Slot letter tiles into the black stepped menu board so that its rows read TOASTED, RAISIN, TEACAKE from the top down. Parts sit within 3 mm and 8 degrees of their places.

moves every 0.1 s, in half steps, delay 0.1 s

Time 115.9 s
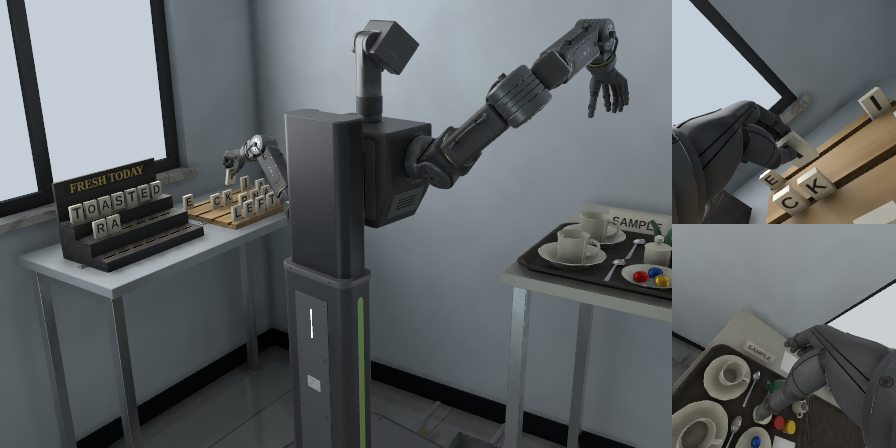C519 R651576659500600500570500571081t513490603i518589604m503590605r489590602l476588586e587556591 L405651838462588528571547448006t512470604i520453605m506451605r492467549l482467545e470666760

L433494362498498500500
L433496362496498502500e464524427
L433496362m499506497r499499499l500499499e461520425
L431494362494498504500e461514423
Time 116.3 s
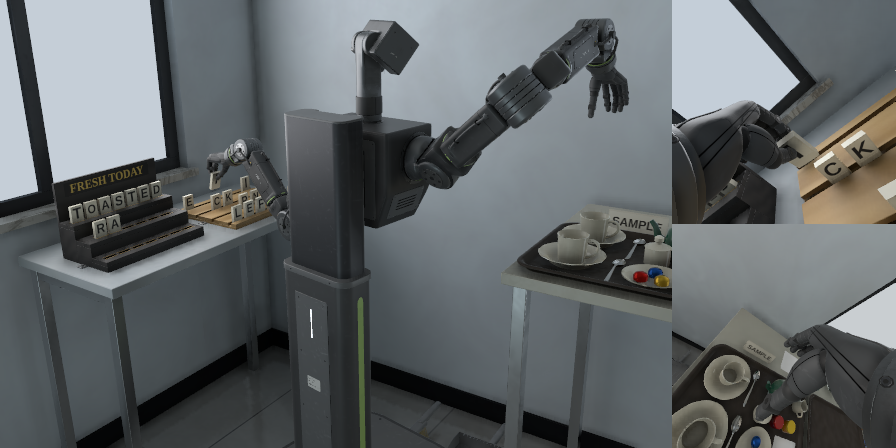C519 R651576659500600500570500571081t513490603i518589604m503590605r489590602l476588586e587556591 L395650817462588528571547448006t513470604i520453605m506452605r492466548l482466543e465670750

L429496364492498504500e463510425
L428496366492496504500e461504425
L426498368492496504500e462502427
L422498371492496506500
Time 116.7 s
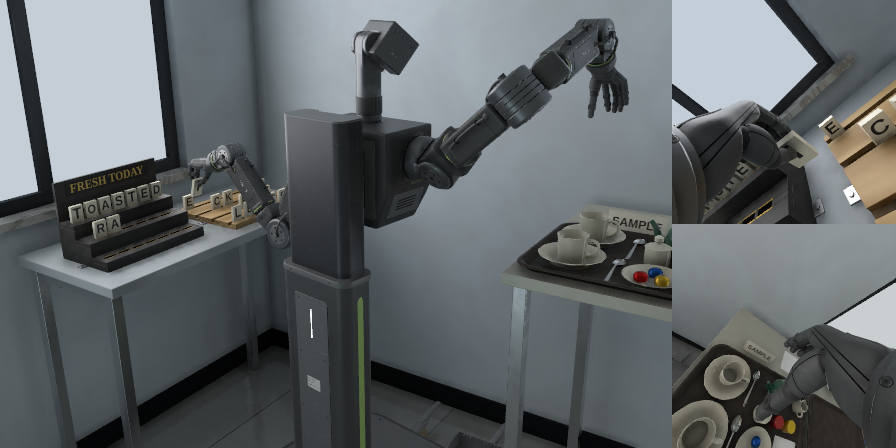C519 R651576658500600500570500571081t513490603i518589604m503590605r489590602l476588586e587556591 L384649796460588524571547447006t513470604i520453605m505452604r491465547l482465543e459672738

L418500373492498506500
L416502375492498506500
L414502377
L414504377494496504500e457478415
